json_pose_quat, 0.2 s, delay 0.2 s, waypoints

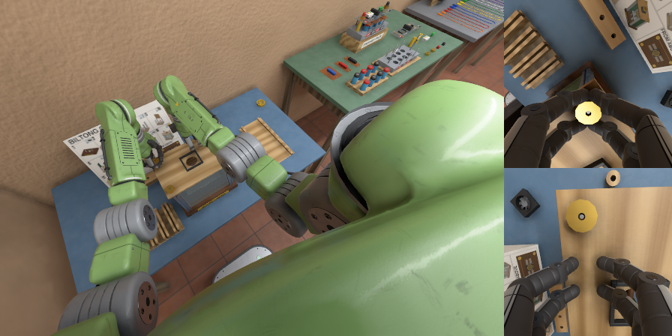R 612 -101 1014, 0 0 -100, -100 -1 0, 19, tips 19 -18 147, 18 18 147, -18 18 147, -18 -18 147. L 614 60 1012, 0 0 -100, 80 -60 0, 0, tips 19 8 145, 18 -6 145, -18 -8 145, -18 7 145. Base. Camera 85 -36 1673, 39 -27 -88, -56 -83 0
{"right": {"position": [0.612, -0.101, 1.014], "rotation": [0.001, -0.712, 0.702, -0.001], "gripper": 0.019, "thumb": [0.019, -0.018, 0.147], "index": [0.018, 0.018, 0.147], "middle": [-0.018, 0.018, 0.147], "ring": [-0.018, -0.018, 0.147]}, "left": {"position": [0.614, 0.060, 1.012], "rotation": [0.000, -0.894, -0.448, 0.000], "gripper": 0.000, "thumb": [0.019, 0.008, 0.145], "index": [0.018, -0.006, 0.145], "middle": [-0.018, -0.008, 0.145], "ring": [-0.018, 0.007, 0.145]}, "base": [0.000, 0.000, 0.000]}

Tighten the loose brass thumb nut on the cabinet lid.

{"right": {"position": [0.612, -0.103, 1.010], "rotation": [-0.001, -0.713, 0.701, 0.001], "thumb": [0.018, -0.018, 0.147], "index": [0.018, 0.018, 0.148], "middle": [-0.018, 0.021, 0.148], "ring": [-0.018, -0.019, 0.148]}, "left": {"position": [0.615, 0.059, 1.013], "rotation": [0.002, -0.884, -0.468, 0.000], "gripper": 0.012, "thumb": [0.018, 0.016, 0.146], "index": [0.018, -0.016, 0.146], "middle": [-0.018, -0.016, 0.146], "ring": [-0.018, 0.016, 0.146]}}
